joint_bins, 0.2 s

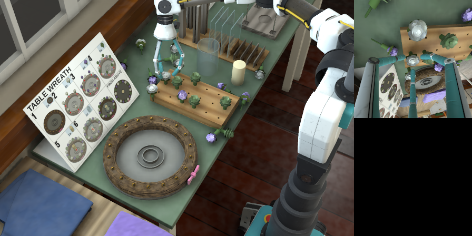R joints 87 31 -96 67 112 -79 -118, 656 -151 875, -19 33 -93, -83 44 33, 49, tips 0 -31 199, 27 15 200, -26 15 200. Torso joints 375. Base. Camera -75 914 2229, 33 -52 -78, -85 -53 -1

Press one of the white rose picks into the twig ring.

127 128 128 128 127 129 128 57 128 131 128 125 126 128 131 127 128 128 128 128 128
